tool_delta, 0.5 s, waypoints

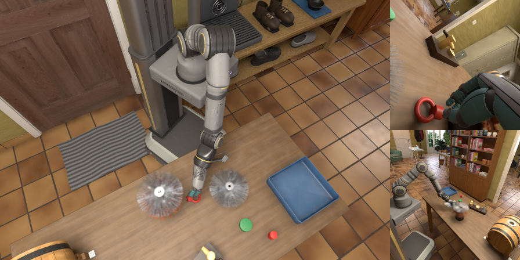R -4 902 243, -29 93 -21, -20 -28 -94, 3, tips 13 31 104, 18 48 105, 3 45 105. Base. Camera 956, 0 87 49, 100 0 0

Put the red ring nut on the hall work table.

R511499513502478440535t500483500i500518500m500520500 B500500500
